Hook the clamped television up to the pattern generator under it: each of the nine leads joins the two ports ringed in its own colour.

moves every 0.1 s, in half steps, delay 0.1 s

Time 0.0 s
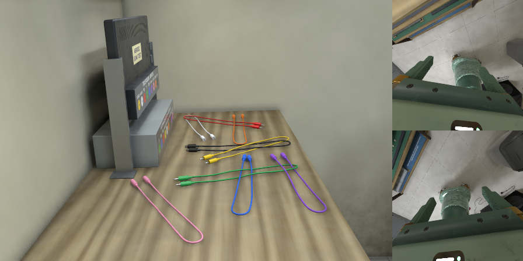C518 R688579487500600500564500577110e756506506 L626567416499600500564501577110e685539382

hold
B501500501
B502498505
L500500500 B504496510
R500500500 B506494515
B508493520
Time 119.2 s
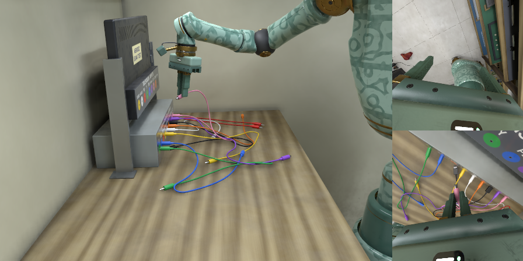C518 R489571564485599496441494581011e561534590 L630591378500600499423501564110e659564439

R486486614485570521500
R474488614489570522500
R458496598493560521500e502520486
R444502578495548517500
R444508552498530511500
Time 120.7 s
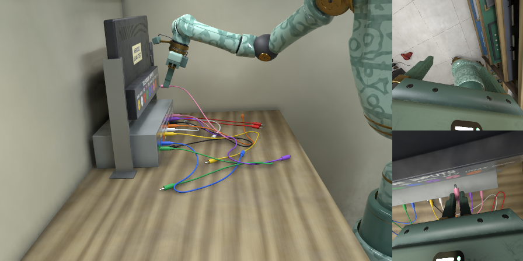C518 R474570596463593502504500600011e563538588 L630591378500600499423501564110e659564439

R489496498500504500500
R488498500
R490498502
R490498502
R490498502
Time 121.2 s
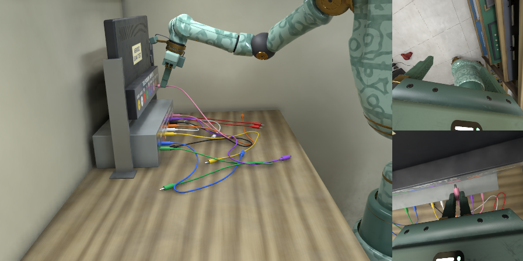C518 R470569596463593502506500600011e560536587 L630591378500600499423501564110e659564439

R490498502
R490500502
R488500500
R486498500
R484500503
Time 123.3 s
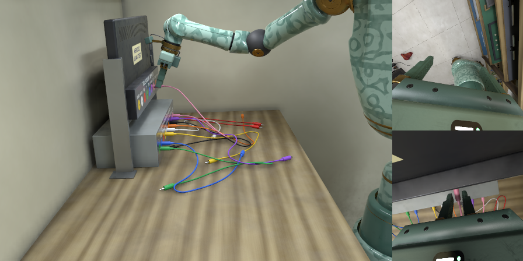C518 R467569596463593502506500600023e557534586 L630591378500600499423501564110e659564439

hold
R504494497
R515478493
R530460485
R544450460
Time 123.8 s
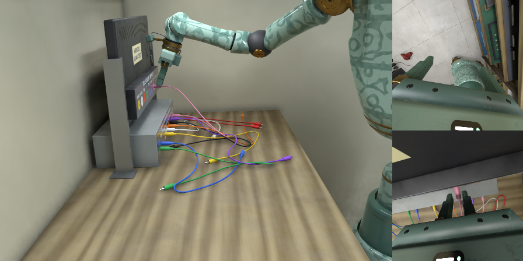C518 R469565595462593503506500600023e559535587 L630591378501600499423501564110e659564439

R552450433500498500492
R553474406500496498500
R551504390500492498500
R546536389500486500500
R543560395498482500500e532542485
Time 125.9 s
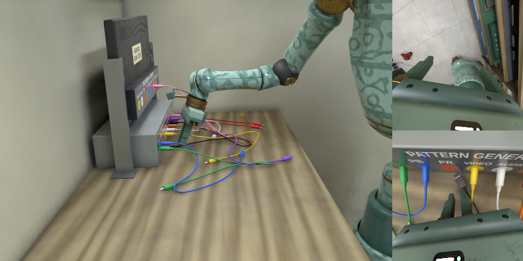C518 R486610553462592492479500598015e577558576 L630591378500600499423501564110e660564439

R514500524500490500500
R516502534500486498500
R512504537500486498500
R508508535502490498500
R507512531502496498500
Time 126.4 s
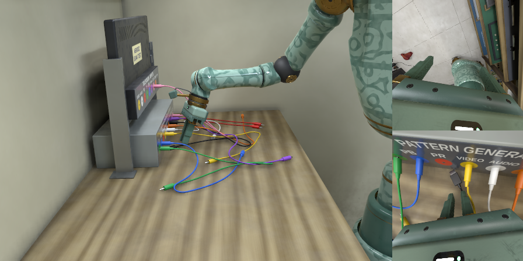C518 R488610557463592488470501595016e579556580 L630591378500600499423501564110e660564439

R504514524
R503516516
R501512506
R500508500500500500500
hold
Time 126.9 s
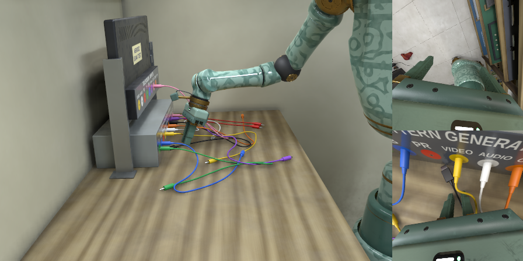C518 R489613562464593488468500595017e580556581 L630591378500600499424501564110e660564439

hold
R498500502500500500483
hold
R500500500
hold
hold
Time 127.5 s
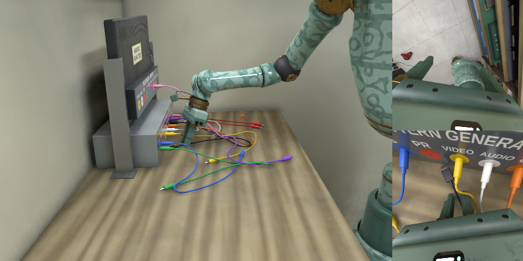C518 R489614561464593488468500595012e580556581 L630591378500600499423501564110e660564439

hold
hold
hold
R504494489502496500500
R511490478502492500500e506504499
R523484470500482500500e515504504
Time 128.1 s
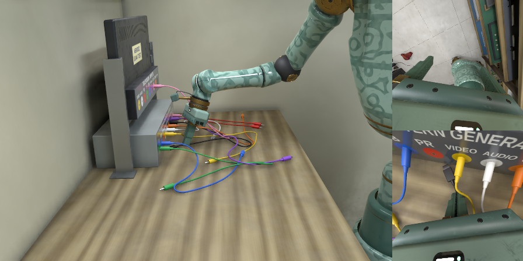C518 R490613559465593488465499594002e580556581 L630591378500600499424501564110e659564439

R537486467500474498500
R550490471500468500500
R557498476498466500500
R554506485498468498500
R543512491500474498500
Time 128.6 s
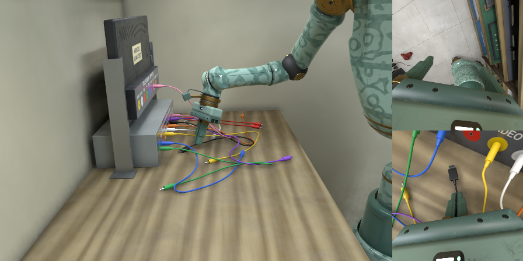C518 R501611553468593479444499583002e587555584 L630591378500600499423501564110e659564439

R528514495500484500500
R512510498500494500518
R504504499
hold
hold
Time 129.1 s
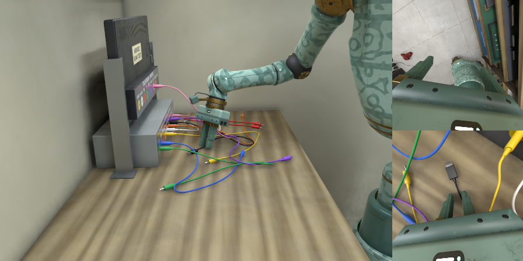C518 R506613552471593477436500577020e591555586 L630591378500600499423501564110e659564439

R500496502500500500504
R498486500
R493474495500502500507
R482464489500504500500
R469460483500508500500
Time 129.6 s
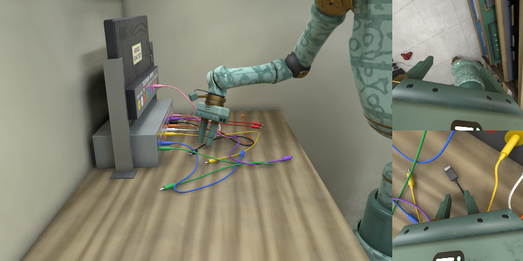C518 R504609551471593477437500578031e589553587 L630591378500600499423501564110e659564439

R460468478500510500500
R460480480500508500500e461502484
R474490488500504500500
R487496494500502500500
hold
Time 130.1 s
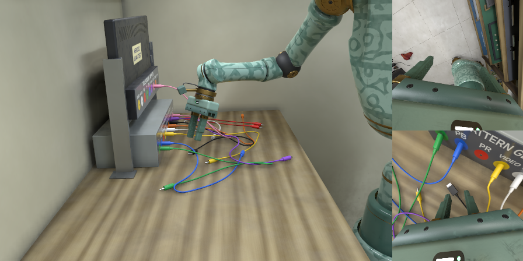C518 R497604547470593479441500581031e581553585 L630591378501600499423501564110e659564439

hold
hold
R497502494500484500500
R492506487500466500500
R487512482498454500500
R487516480498450500500
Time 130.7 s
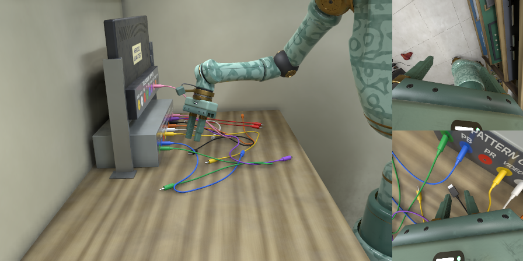C518 R496605546472593475433500574031e578552585 L630591378500600499423501564110e659564439

R489524482500452500500
R491528485500460500500
R495530493500478500500
R500528498
R502520500
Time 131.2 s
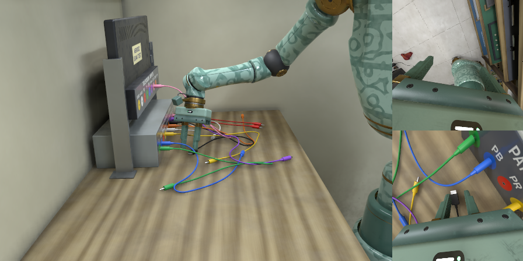C518 R493611541483593466411500545031e570551581 L630591378500600499423501564110e659564439

R502520502500500500500
hold
R502520502502500500469
hold
hold
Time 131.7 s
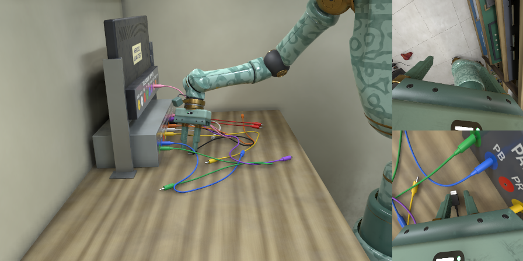C518 R493611541484592465410501544014e570551581 L630591378500600499423501564110e659564439

hold
hold
hold
R496502501500500500500
hold
hold
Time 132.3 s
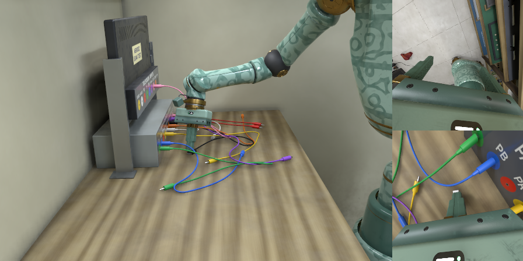C518 R493611541484592465410501544000e570551581 L630591378500600499423501564110e659564439

hold
hold
R500500500500500500500
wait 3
R500500500500500500516
hold
hold
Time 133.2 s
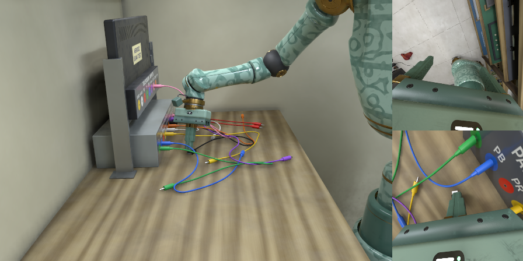C518 R493611541484592465410501544000e570551581 L630591378500600499423501564110e659564439

hold
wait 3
R502504502
R503506506502502500500
R505492507
R508476509
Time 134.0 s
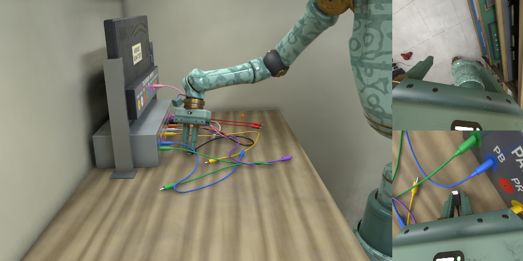C518 R493611541483592465410500544016e570551581 L630591378500600499423501564110e659564439

R503460508
R503458508
R503472504
hold
R500498500
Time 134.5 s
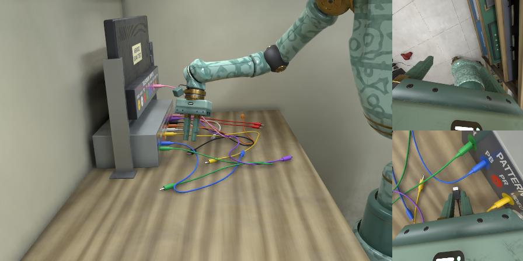C518 R494604543483593466411500545016e571547585 L630591378500600499423501564110e659564439

hold
hold
R504510499500504502514
R506522499500506502500
R508532499500506500500
R504536499500506500500
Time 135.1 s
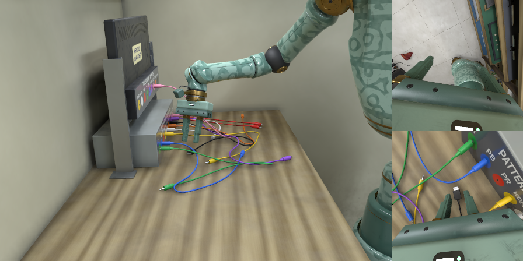C518 R494606543482593467411500547030e572549585 L630591378500600499423501564110e659564439

R502532500
R502528500
R502518500
R500510500
hold
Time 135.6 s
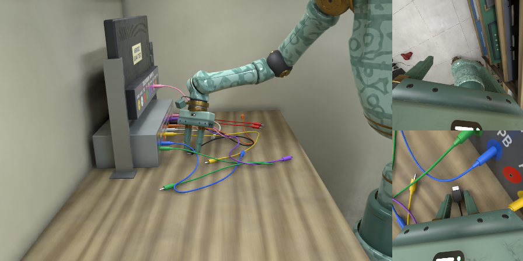C518 R495614543481593467413500549030e573552582 L630591378500600499423501564110e659564439

hold
R500504500500500500470
hold
R498504502
hold
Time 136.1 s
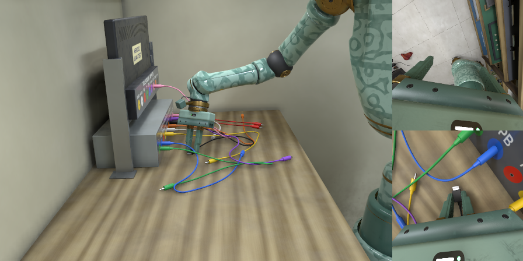C518 R495614543482593467413500549019e573552582 L630591378500600499423501564110e659564439

hold
hold
R507488517500504502500
R514468536500510502500e529492526
R519442554496520503500e543484538
R521426563494532503500e552478542
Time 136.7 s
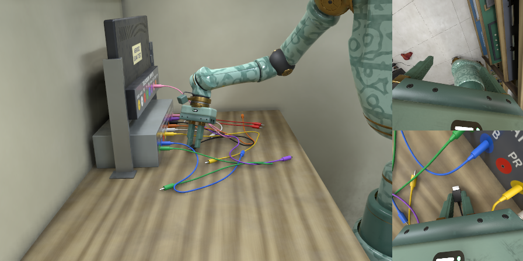C518 R497609547479592468415499553019e576551585 L630591378500600499424501564110e659564439

R516414570493540505500e556474543
R512410573493546507500e553476538
R507408578493548507500
R503410579493550509500
R500414583493554509500
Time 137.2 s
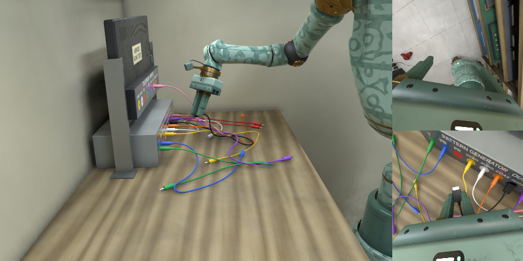C518 R500585569460588475445499584019e592543597 L630591378500600499423501564110e659564439

R496416588494556511500
R491424593496556511500e522488511
R486432598498556512500
R477444603500556512500
R467458609500550512500
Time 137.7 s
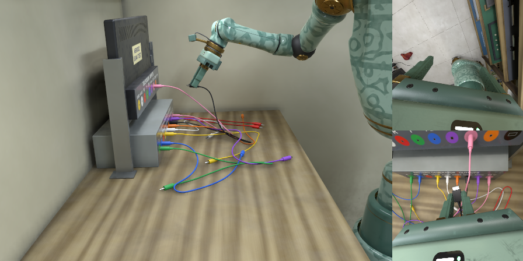C518 R498567591445583494488500599019e598540600 L630591378500600499423501564110e659564439

R453480609499532508500
R442502603
R432520580
R430528554
R438524531
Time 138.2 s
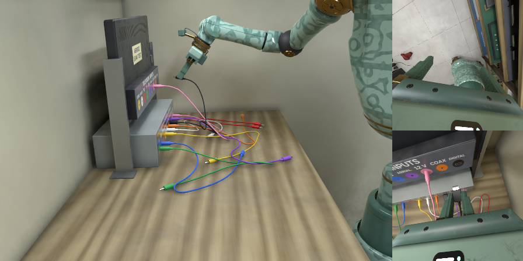C518 R484566615441581503507501600019e587537600 L630591378500600499423501564110e659564439

R452516516
R472508505502500500500
R490504500502500500500
R498500498
hold
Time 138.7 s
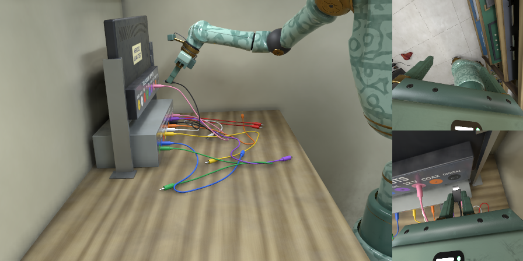C518 R475569618441581505507499600019e577535598 L630591378500600499423501564110e659564439

hold
R500500500
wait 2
R498498500
R494498503
R490498504
R488498502
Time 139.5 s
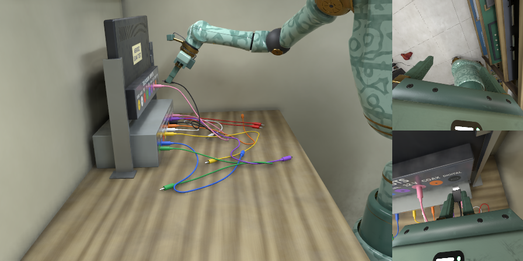C518 R474569619441581504507500600019e575534598 L630591378500600499423501564110e659564439

R490498502
R492498501
R492500501
R490500502
R490498502
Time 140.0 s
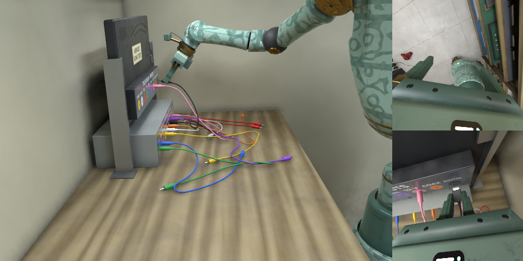C518 R471569619441581505507499600019e573533597 L630591378500600499423501564110e659564439

R490498502
R490498500
R490498500
R488498500
R484498503
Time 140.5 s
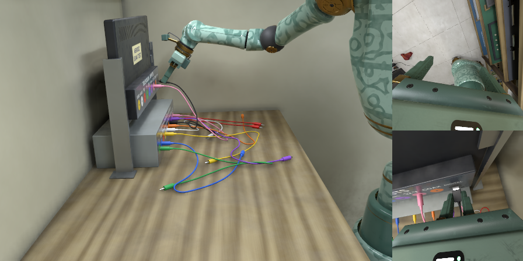C518 R470569619442581504507500600019e570532597 L630591378500600499424501564110e659564439

R480498501
R474498502
hold
R480500503
R484500503499500508500
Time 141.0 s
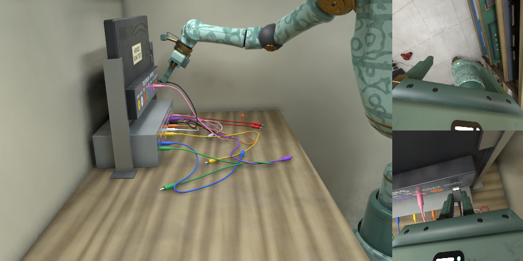C518 R470569619443582504507500600019e569531596 L630591378500600499424501564110e659564439

R486500502
hold
R486498500
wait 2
R496500501
R506500499
